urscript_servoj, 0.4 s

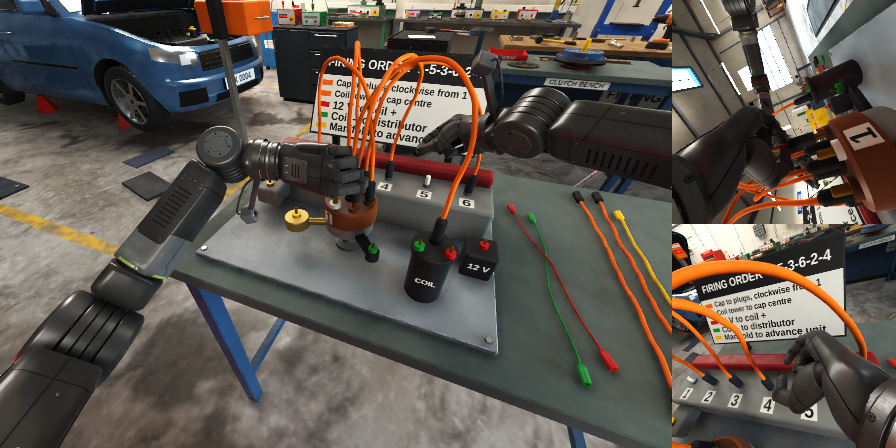R joints 125 41 -116 82 78 -29 102, 725 -176 195, 37 70 -62, 88 -48 -1, 8, tips 17 30 106, 18 64 108, 6 43 74, -10 40 66, -21 39 59. L joints 75 19 -40 75 121 -66 -132, 593 -46 204, 52 -83 -20, 83 54 -14, 0, tips 18 -36 106, 20 -54 108, 7 -46 62, -10 -43 56, -22 -42 50. Torso joints 177. Base. Head 0 30. Camera 173 -1 447, 77 0 -64, 0 -100 0
servoj([2.1864, 0.7232, -2.0301, 1.4285, 1.3663, -0.5044, 1.7845]) # right
rq_move(233) # right
set_thumb([0.017, 0.030, 0.106]) # right
set_index([0.018, 0.064, 0.108]) # right
set_middle([0.006, 0.043, 0.074]) # right
set_ring([-0.010, 0.040, 0.066]) # right
set_little([-0.021, 0.039, 0.059]) # right
servoj([1.3070, 0.3253, -0.6916, 1.3176, 2.1165, -1.1580, -2.3006]) # left
rq_move(255) # left
set_thumb([0.018, -0.036, 0.106]) # left
set_index([0.020, -0.054, 0.108]) # left
set_middle([0.007, -0.046, 0.062]) # left
set_ring([-0.010, -0.043, 0.056]) # left
set_little([-0.022, -0.042, 0.050]) # left
set_torso([0.177])
set_base([0.000, 0.000, 0.0000])
set_head([-0.0015, 0.5227])

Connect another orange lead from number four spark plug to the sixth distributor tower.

servoj([2.1847, 0.7216, -2.0299, 1.4252, 1.3689, -0.5035, 1.7817]) # right
set_thumb([0.017, 0.030, 0.107]) # right
set_index([0.017, 0.064, 0.108]) # right
servoj([1.2748, 0.3180, -0.6888, 1.3024, 2.1097, -1.1642, -2.3393]) # left
rq_move(254) # left
set_thumb([0.020, -0.051, 0.097]) # left
set_index([0.022, -0.039, 0.098]) # left
set_middle([0.007, -0.045, 0.062]) # left
set_ring([-0.011, -0.043, 0.055]) # left
set_little([-0.022, -0.042, 0.051]) # left
set_base([0.000, 0.000, 0.0003])
set_head([-0.0036, 0.5248])
